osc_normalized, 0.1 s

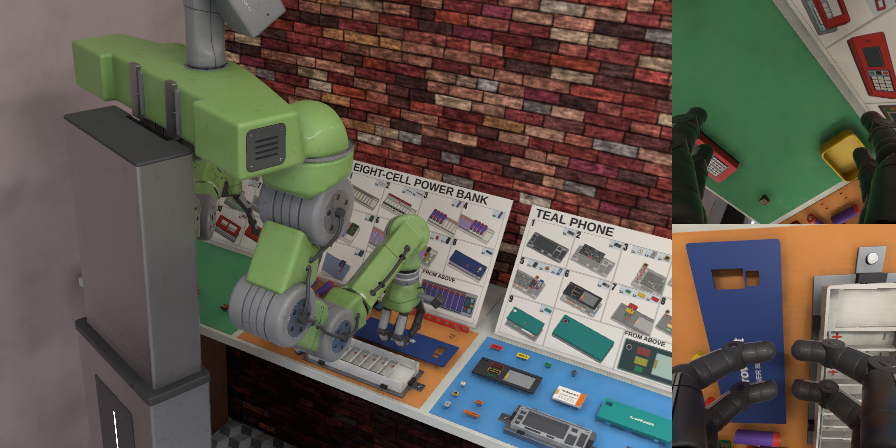R 428 -88 44, 5 2 -100, -94 -33 -6, 11, tips 18 -13 130, 18 14 131, -18 13 131, -18 -13 131. L 338 456 111, 0 0 -100, 92 -39 0, 126, tips 18 74 147, 18 -74 147, -18 -74 147, -18 74 147. Base. Camera -628 -1095 1029, 58 68 -45, 77 -64 4

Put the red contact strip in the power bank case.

[0.153, 0.011, 0.000, 0.004, -0.018, -0.001, 0.82, 0.000, 0.000, 0.000, 0.000, 0.000, 0.000, 0.000, 0.000, 0.000, 0.000, 0.000, 0.000, 0.000, 0.000, 0.000, 0.000, 0.000, 0.000, -1.00, 0.000, 0.000, 0.000, 0.000, 0.000, 0.000, 0.000, 0.000, 0.000, 0.000, 0.000, 0.000, 0.000, 0.000, 0.000]
